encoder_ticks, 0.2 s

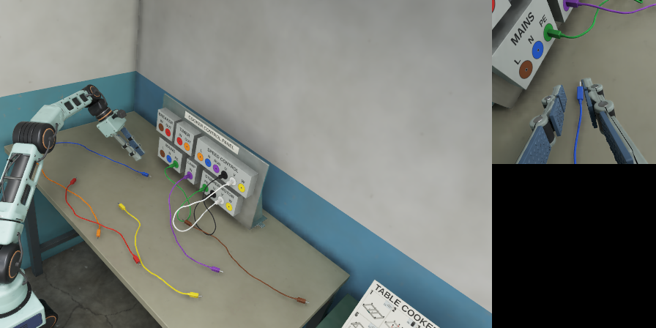R joints -44 51 -13 50 -35 83 97, 649 241 100, 40 -59 -71, -82 -57 1, 26. Torso joints 150. Base. Camera -176 -845 1072, 68 47 -57, 66 -72 20
1545,2629,1898,2615,1648,2993,3146,26,150,0,0,2048

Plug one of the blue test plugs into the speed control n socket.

1549,2625,1896,2621,1645,2984,3143,26,150,0,0,2048
